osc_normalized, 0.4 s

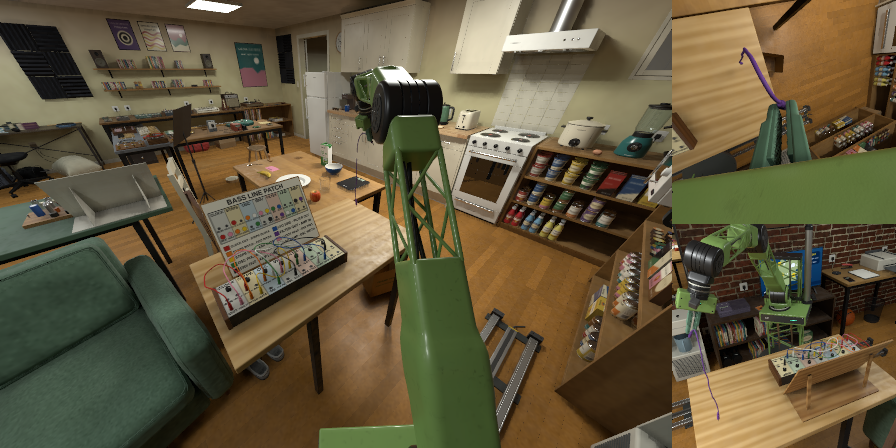R 1093 -7 1221, 31 -26 -92, 59 -71 40, 9. Base. Head -2 35. Camera 28 192 1493, 82 -3 -57, -3 -100 0

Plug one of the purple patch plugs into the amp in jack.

[-0.476, -0.321, 0.107, 0.012, 0.189, -0.062, 1.00, 0.000, 0.000, 0.000, 0.000, 0.000]
